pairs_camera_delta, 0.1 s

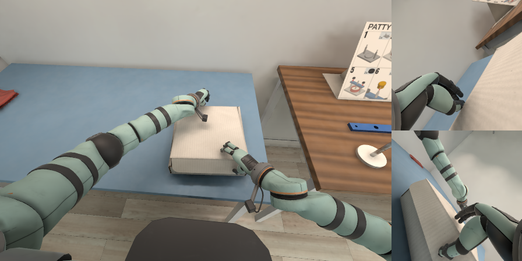R 109 95 555, -25 19 95, -47 -88 6, 63, tips 13 1 104, 18 76 105, 3 76 106. L 43 -129 775, 21 21 96, -41 91 -11, 5, tips 12 -32 104, 18 -50 105, 3 -50 105. Base. Head 5 50. Camera 618, -1 -59 -81

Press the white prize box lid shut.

R: position x=+0 y=-3 z=-2 rotation rx=+0.1 ry=+0.0 rz=+0.0 grip=-1 thumb thumb_x=+0 thumb_y=+1 thumb_z=+0 index index_x=+0 index_y=-1 index_z=+0 middle middle_x=+0 middle_y=+0 middle_z=+0 | L: position x=+0 y=+5 z=-2 grip=+4 thumb thumb_x=+1 thumb_y=+4 thumb_z=+1 index index_x=+0 index_y=-1 index_z=+0 middle middle_x=+0 middle_y=+0 middle_z=+0 | head pan=+0.2 tilt=+0.0
